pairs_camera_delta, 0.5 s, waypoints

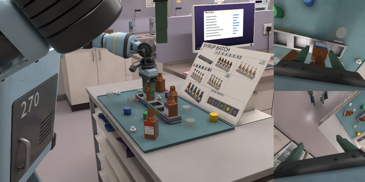R 52 -121 543, 5 95 31, 9 -31 95, 110. L 56 8 1228, 5 95 31, -39 -27 88, 66. Base. Camera 457, -5 -95 -31

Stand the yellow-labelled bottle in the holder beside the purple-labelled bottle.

R: position x=+0 y=+0 z=+0 | L: position x=+16 y=-74 z=-38 rotation rx=-1.3 ry=-17.2 rz=-5.6 grip=+1 | base forward=+0 left=+0 turn_left=+0.0
